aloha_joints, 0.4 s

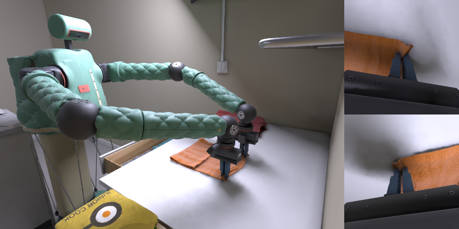R joints 82 33 -96 74 86 -78 -26, 942 -204 815, 1 0 -100, -93 37 0, 6. L joints 93 4 -124 46 116 -68 -75, 1020 -13 816, 0 0 -100, 93 -37 0, 6. Torso joints 651. Base. Camera 966 -914 1285, -31 91 -29, 95 31 -4
[1.615, 0.063, -2.157, 0.810, 2.024, -1.178, -1.304, 0.06, 1.438, 0.568, -1.672, 1.290, 1.498, -1.362, -0.452, 0.06, 0.651, 0.000, 0.000, 0.000]

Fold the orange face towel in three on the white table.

[1.682, 0.134, -2.172, 0.988, 1.978, -1.080, -1.208, 0.06, 1.479, 0.598, -1.701, 1.394, 1.451, -1.347, -0.367, 0.00, 0.650, 0.000, 0.000, 0.000]
